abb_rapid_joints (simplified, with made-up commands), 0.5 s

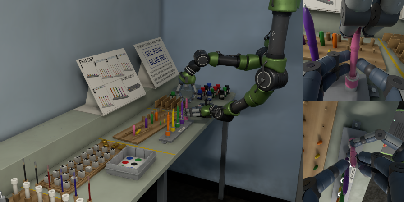R joints -30 10 87 -9 -58 -165, 534 24 991, 0 0 -100, -95 -30 0, 16, tips 0 -17 146, 12 16 147, -12 16 147. L joints -30 -4 58 -22 31 114, 529 19 925, 98 -1 -17, -1 -100 0, 7, tips 0 12 145, 12 -12 147, -12 -11 147. Torso joints 831. Base. Camera -95 1711 1545, 42 -85 -30, -90 -44 0
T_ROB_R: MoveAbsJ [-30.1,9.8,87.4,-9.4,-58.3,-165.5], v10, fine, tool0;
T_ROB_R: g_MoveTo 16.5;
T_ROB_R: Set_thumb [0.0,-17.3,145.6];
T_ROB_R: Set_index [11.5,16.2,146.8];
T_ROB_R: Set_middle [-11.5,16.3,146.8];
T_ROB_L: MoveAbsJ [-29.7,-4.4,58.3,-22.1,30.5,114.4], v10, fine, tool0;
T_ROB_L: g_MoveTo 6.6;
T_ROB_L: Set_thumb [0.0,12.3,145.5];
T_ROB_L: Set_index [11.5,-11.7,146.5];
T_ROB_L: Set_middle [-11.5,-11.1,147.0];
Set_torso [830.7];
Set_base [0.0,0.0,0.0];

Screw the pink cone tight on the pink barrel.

T_ROB_R: MoveAbsJ [-30.1,9.7,87.3,-9.3,-58.2,-165.4], v10, fine, tool0;
T_ROB_R: g_MoveTo 0.4;
T_ROB_R: Set_thumb [0.0,-9.0,145.6];
T_ROB_R: Set_index [11.5,5.3,146.9];
T_ROB_R: Set_middle [-11.5,5.7,146.9];
T_ROB_L: g_MoveTo 0.0;
T_ROB_L: Set_thumb [0.0,7.8,143.9];
T_ROB_L: Set_index [11.5,-7.8,145.0];
T_ROB_L: Set_middle [-11.5,-6.4,145.2];
Set_base [0.1,0.0,0.0];
